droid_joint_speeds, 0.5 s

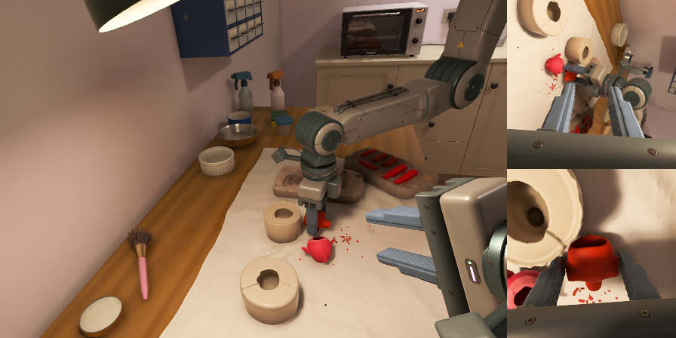R joints 14 0 76 0 -90 53, 547 -236 27, -1 0 -100, -80 -60 0, 56. L joints 30 -4 69 57 -94 9, 654 26 242, 0 -86 -51, 0 -51 86, 34. Torso joints 904. Camera 869 190 481, -34 -79 -51, -90 44 -8

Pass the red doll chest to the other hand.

[-0.06, 0.02, 0.40, 0.22, -0.10, 0.01, 0.50, -0.05, 0.01, -0.07, 0.19, 0.08, -0.10, 0.69, 0.000]
